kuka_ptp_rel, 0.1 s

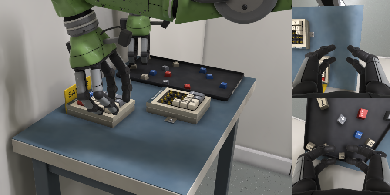R joints -5 34 16 36 146 106 41, 616 -150 22, -4 -1 -100, -36 93 0, 24, tips 18 -20 130, 18 20 130, -18 20 131, -18 -20 131. L joints 9 2 61 33 119 153 17, 477 250 101, -31 -10 -95, -2 99 -11, 30, tips 18 23 146, 18 -23 147, -18 -23 147, -18 23 147. Torso joints 820. Base. Camera 126 841 452, 38 -81 -44, -90 -44 2

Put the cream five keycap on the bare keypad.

R: PTP_REL {A1 0.03, A2 0.50, A3 -1.09, A4 -0.41, A5 0.66, A6 -1.38, A7 0.64}
R: GRIP(18.6)
R: SET_thumb({thumb_x 0.0, thumb_y 5.9, thumb_z 0.0})
R: SET_index({index_x 0.0, index_y -5.1, index_z 0.1})
R: SET_middle({middle_x 0.0, middle_y -5.0, middle_z -0.1})
R: SET_ring({ring_x 0.0, ring_y 5.1, ring_z -0.1})
